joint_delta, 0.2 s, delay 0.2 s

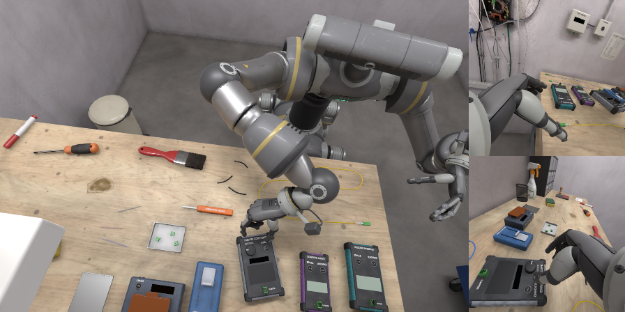R joints -19 143 61 101 -105 101 -20, 754 -248 103, 46 -4 -88, -10 -100 0, 28, tips 13 11 104, 12 67 105, 5 37 62, -8 34 56, -18 33 50. L joints 63 38 9 144 59 -86 78, 611 166 131, 29 -79 -54, -96 -27 -10, 81, tips 13 10 103, 18 -89 104, 3 -89 105, -11 -90 102, -24 -88 86. Torso joints 96. Camera 880 -310 698, -49 -2 -87, -12 99 4

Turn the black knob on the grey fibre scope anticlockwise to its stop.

R467512476474476466512492t500506500i501494500m500500500r500500499l501500500 L501500500501500499501500
